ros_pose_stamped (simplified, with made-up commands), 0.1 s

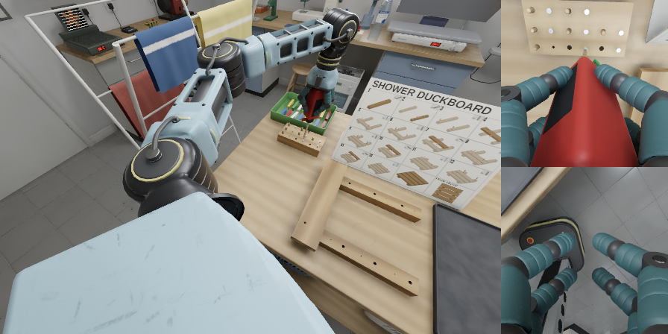R 387 -326 152, 0 0 -100, -20 -98 0, 14, tips 19 -15 131, 19 15 131, -19 15 131, -19 -15 131. L 541 427 193, -2 0 -100, 48 -88 -1, 16, tips 21 15 129, 19 -17 130, -19 -17 130, -19 18 130. Base. Head 60 52. Camera 92 66 552, 31 54 -78, 87 -50 0
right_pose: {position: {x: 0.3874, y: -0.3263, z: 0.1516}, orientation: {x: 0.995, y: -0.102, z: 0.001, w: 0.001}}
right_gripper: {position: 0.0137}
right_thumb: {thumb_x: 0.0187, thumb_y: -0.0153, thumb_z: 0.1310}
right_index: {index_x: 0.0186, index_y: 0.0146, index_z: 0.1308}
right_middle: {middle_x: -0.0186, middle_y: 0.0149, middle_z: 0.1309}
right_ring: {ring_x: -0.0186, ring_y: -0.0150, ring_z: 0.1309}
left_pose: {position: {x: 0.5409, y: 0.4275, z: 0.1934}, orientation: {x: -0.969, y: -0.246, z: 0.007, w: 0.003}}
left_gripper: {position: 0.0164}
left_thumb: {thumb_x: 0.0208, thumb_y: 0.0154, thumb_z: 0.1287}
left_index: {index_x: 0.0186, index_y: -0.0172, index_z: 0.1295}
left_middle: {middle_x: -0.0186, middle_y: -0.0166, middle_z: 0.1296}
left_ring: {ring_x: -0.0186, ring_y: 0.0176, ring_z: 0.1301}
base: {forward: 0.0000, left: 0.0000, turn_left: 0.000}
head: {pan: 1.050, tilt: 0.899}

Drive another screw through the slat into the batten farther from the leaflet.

right_pose: {position: {x: 0.3870, y: -0.3266, z: 0.1516}, orientation: {x: 0.995, y: -0.102, z: 0.002, w: 0.001}}
right_gripper: {position: 0.0141}
right_thumb: {thumb_x: 0.0187, thumb_y: -0.0155, thumb_z: 0.1311}
right_index: {index_x: 0.0186, index_y: 0.0147, index_z: 0.1310}
right_middle: {middle_x: -0.0186, middle_y: 0.0152, middle_z: 0.1310}
right_ring: {ring_x: -0.0186, ring_y: -0.0153, ring_z: 0.1310}
left_pose: {position: {x: 0.5407, y: 0.4274, z: 0.1879}, orientation: {x: -0.969, y: -0.246, z: 0.007, w: 0.005}}
left_gripper: {position: 0.0016}
left_thumb: {thumb_x: 0.0191, thumb_y: -0.0153, thumb_z: 0.1099}
left_index: {index_x: 0.0176, index_y: 0.0278, index_z: 0.0955}
left_middle: {middle_x: -0.0196, middle_y: 0.0282, middle_z: 0.0937}
left_ring: {ring_x: -0.0196, ring_y: -0.0274, ring_z: 0.0960}
base: {forward: 0.0000, left: 0.0001, turn_left: 0.000}
